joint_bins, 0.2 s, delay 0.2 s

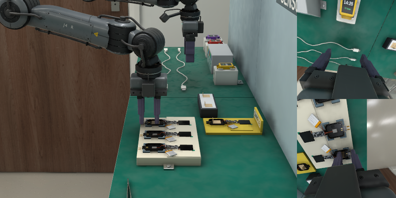R joints -15 -4 7 98 14 -82 69, 325 -292 38, 0 0 -100, -100 0 0, 30. L joints 7 -2 -20 86 4 -93 16, 451 104 109, 0 0 -100, 0 -100 0, 94. Torso joints 618. Base. Camera 366 -1435 521, -3 94 -35, 100 3 -1

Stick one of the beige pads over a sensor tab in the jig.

127 129 127 131 129 125 128 81 128 128 128 128 128 128 128 255 128 128 128 128
